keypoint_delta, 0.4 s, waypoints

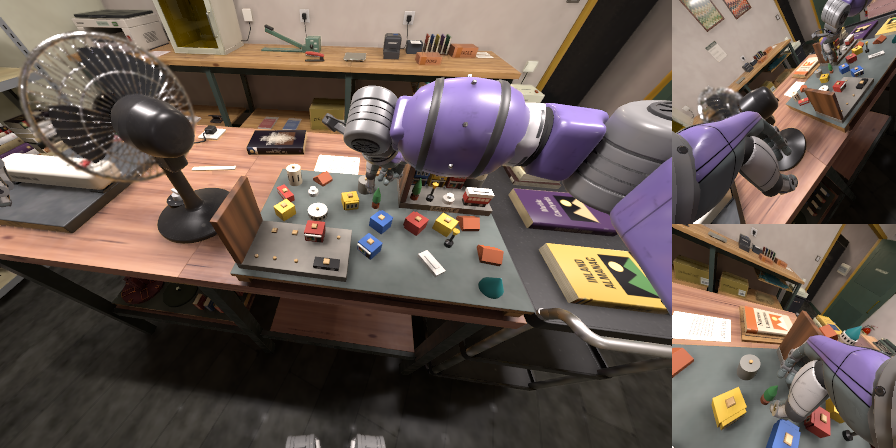R 99 333 421, -6 99 9, 70 -2 72, 33, tips 15 23 124, 24 71 125, 6 71 126, -10 40 66. L -431 183 189, 0 100 0, -49 0 -87, 29, tips 15 -24 124, 24 -68 125, 6 -70 125, -10 -40 66. Base. Head 0 49. Camera 465, 0 75 66, 100 0 0

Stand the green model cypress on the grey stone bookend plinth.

R507500510496501503506499505t500500500r500500499 L500500500502500504498499496t500500500i500500500m500499500r500500500
